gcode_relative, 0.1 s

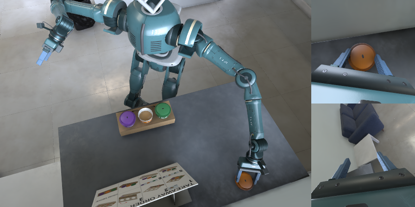R 432 -398 331, 73 -36 -58, -68 -47 -57, 80. L 503 701 27, 57 16 -81, 28 -96 1, 71. Base. Camera 831 368 1080, -45 -20 -87, -40 92 0

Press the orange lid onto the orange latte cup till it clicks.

T2 G91 G1 X0.1 Y-0.1 Z1.2 A0.0 B0.0 C0.0 S70.7
